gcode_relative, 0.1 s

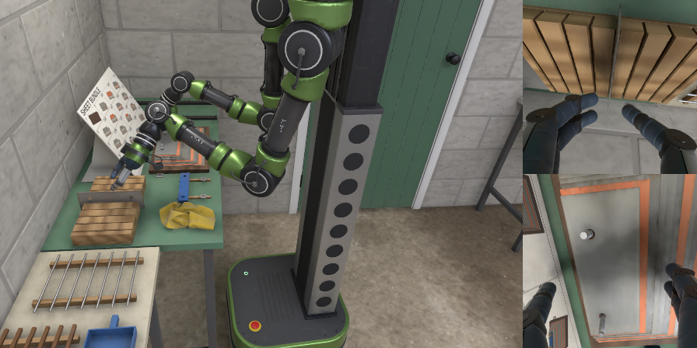R 446 -325 858, 1 2 -100, -100 6 -1, 126, tips 0 -75 145, 12 74 147, -12 74 146. L 577 45 918, 61 -5 -79, 5 100 -3, 28, tips 0 23 146, 12 -22 147, -12 -22 147. Base. Camera 336 1022 1583, -16 -81 -56, -99 16 5

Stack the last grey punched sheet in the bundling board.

T1 G91 G1 X0.0 Y-0.3 Z13.2
T2 G91 G1 X0.0 Y0.0 Z0.0 A0.0 B0.0 C0.0 S28.6
